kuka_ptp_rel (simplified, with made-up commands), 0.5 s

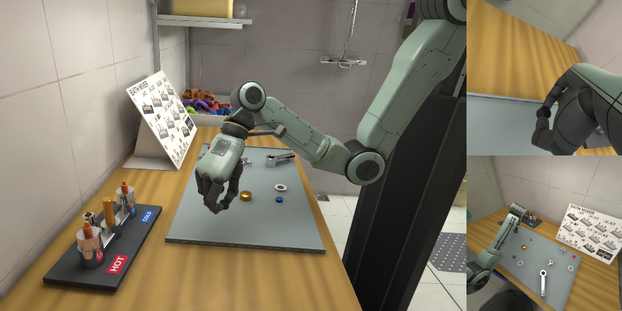R joints 44 11 112 30 -99 -44, 496 -251 69, 0 0 -100, 98 20 0, 7, tips 23 36 129, 24 72 130, 8 54 77, -13 51 68. Torso joints 640. Base. Camera 896 143 456, -67 -62 -41, -69 72 5

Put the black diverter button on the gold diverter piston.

PTP_REL {A1 -2.37, A2 14.42, A3 -15.44, A4 -4.78, A5 4.78, A6 7.33}
GRIP(0.0)
